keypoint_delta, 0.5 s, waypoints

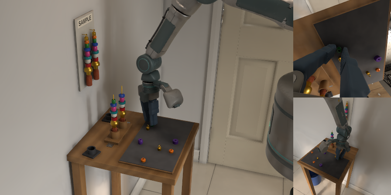R 34 774 1304, 8 99 -11, 59 -13 -80, 19. Base. Camera 1609, 0 45 89, 100 -1 0

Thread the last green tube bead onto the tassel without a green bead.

R500515499500499501500499501 B500500500
